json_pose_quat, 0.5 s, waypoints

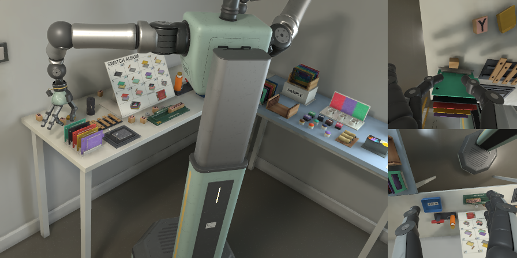R 409 -218 366, 0 0 -100, -50 86 0, 126, tips 0 -75 145, 23 74 147, 0 74 147, -23 74 147. L 310 567 84, -18 -13 -98, 56 -83 1, 34, tips 0 27 145, 23 -102 129, 0 -25 146, -23 -102 129. Base. Camera -1231 642 1074, 77 -35 -54, -32 -94 15
{"right": {"position": [0.409, -0.218, 0.366], "rotation": [0.001, 0.260, -0.966, 0.000], "gripper": 0.126, "thumb": [0.000, -0.075, 0.145], "index": [0.023, 0.074, 0.147], "middle": [0.000, 0.074, 0.147], "ring": [-0.023, 0.074, 0.147]}, "left": {"position": [0.310, 0.567, 0.084], "rotation": [0.036, 0.951, 0.290, -0.104], "gripper": 0.034, "thumb": [0.000, 0.027, 0.145], "index": [0.023, -0.102, 0.129], "middle": [0.000, -0.025, 0.146], "ring": [-0.023, -0.102, 0.129]}, "base": [0.000, 0.000, 0.000]}

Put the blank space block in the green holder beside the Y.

{"right": {"position": [0.409, -0.219, 0.366]}, "left": {"position": [0.310, 0.570, 0.073], "rotation": [0.034, 0.953, 0.286, -0.099], "index": [0.023, -0.102, 0.130]}}
